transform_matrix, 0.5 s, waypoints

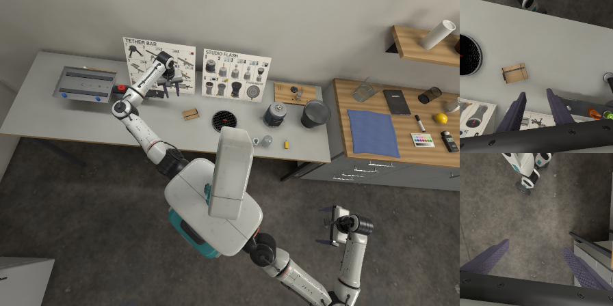R 329 -431 255, 0 0 -100, 90 43 0, 128. L 368 610 188, 0 0 -100, -85 53 1, 48. Base. Camera -48 -30 1218, 34 14 -93, 66 -75 12
right matrix: -0.429 0.903 0.001 0.329 0.903 0.429 0.000 -0.431 0.000 0.001 -1.000 0.255; gripper: 0.128
left matrix: -0.529 -0.849 -0.004 0.368 -0.849 0.529 0.005 0.610 -0.002 0.006 -1.000 0.188; gripper: 0.048
base: 0.000 0.000 0.000

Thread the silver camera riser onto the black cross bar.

left matrix: -0.529 -0.848 -0.004 0.369 -0.848 0.529 0.004 0.609 -0.001 0.006 -1.000 0.188
base: 0.026 0.000 -0.047
